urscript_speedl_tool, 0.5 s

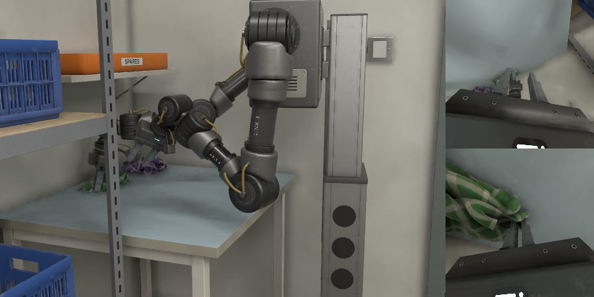R -428 439 1687, -22 97 -5, 38 4 -92, 9. L -246 297 1454, -57 74 35, -81 -43 -40, 36. Base. Camera 1236, 0 18 98, 100 1 0

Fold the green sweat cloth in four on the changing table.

speedl(in_tool([-0.002, 0.001, -0.006, 0.00, 0.00, 0.00]), a=5) # right
rq_move(237) # right
speedl(in_tool([0.000, 0.000, 0.000, 0.00, 0.00, 0.00]), a=5) # left
rq_move(171) # left
set_base([0.000, 0.000, 0.000])
